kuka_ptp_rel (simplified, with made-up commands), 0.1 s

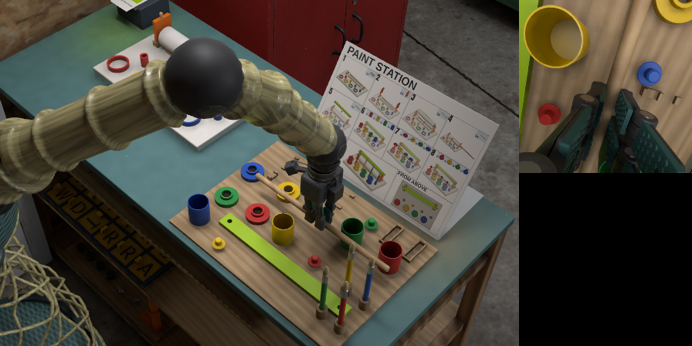R joints 141 39 -3 106 -48 -37 -83, 663 -514 79, 1 1 -100, 100 9 1, 13. Torso joints 618. Base. Camera -153 -1259 1407, 44 51 -73, 76 -65 0

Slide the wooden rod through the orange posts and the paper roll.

PTP_REL {A1 -0.56, A2 -1.25, A3 1.56, A4 -0.65, A5 1.27, A6 -0.82, A7 0.90}
GRIP(0.0)
SET_base({forward 0.1, left 0.0, turn_left 0.04})
